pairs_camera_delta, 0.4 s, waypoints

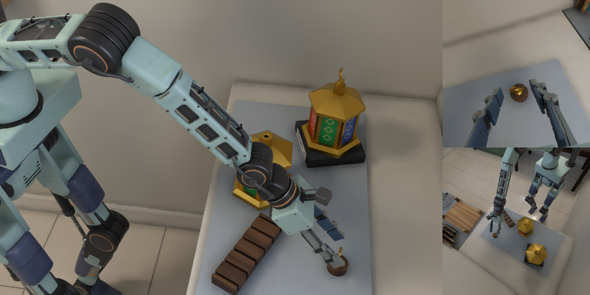R 237 206 1185, 62 62 48, -15 70 -70, 57. Base. Camera 1073, 0 -71 -71

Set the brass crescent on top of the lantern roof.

position x=+10 y=+16 z=+14 rotation rx=-0.1 ry=+0.3 rz=-0.2 | base forward=+0 left=+0 turn_left=+0.0
